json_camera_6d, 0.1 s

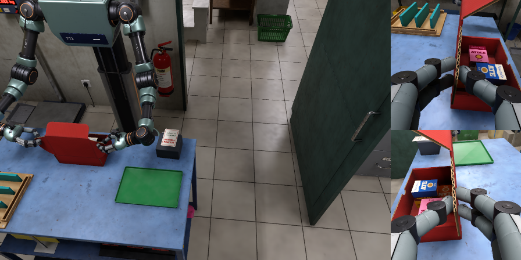R -752 49 1368, 94 31 16, -14 76 -63, 0, tips 0 -8 145, 12 6 147, -12 7 147. L -442 71 1343, -93 19 31, 6 -77 64, 0, tips 0 9 146, 12 -7 147, -12 -8 147. Base. Camera 1248, -2 -64 -77
{"right": {"position": [-0.752, 0.049, 1.368], "rotation": [0.324, -0.570, -0.755, -0.144, 0.760, -0.634], "gripper": 0.000, "thumb": [0.000, -0.008, 0.145], "index": [0.012, 0.006, 0.147], "middle": [-0.012, 0.007, 0.147]}, "left": {"position": [-0.442, 0.071, 1.343], "rotation": [-0.362, -0.614, -0.702, 0.061, -0.767, 0.639], "gripper": 0.000, "thumb": [0.000, 0.009, 0.146], "index": [0.012, -0.007, 0.147], "middle": [-0.012, -0.008, 0.147]}, "base": [0.000, 0.000, 0.000]}

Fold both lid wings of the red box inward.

{"right": {"position": [-0.750, 0.044, 1.373], "rotation": [0.309, -0.536, -0.786, -0.276, 0.740, -0.614], "gripper": 0.000, "thumb": [0.000, 0.018, 0.129], "index": [0.012, -0.014, 0.135], "middle": [-0.012, -0.014, 0.135]}, "left": {"position": [-0.443, 0.066, 1.348], "rotation": [-0.361, -0.581, -0.730, -0.076, -0.762, 0.643], "gripper": 0.000, "thumb": [0.000, -0.018, 0.129], "index": [0.012, 0.012, 0.136], "middle": [-0.012, 0.011, 0.136]}, "base": [0.000, 0.000, 0.000]}
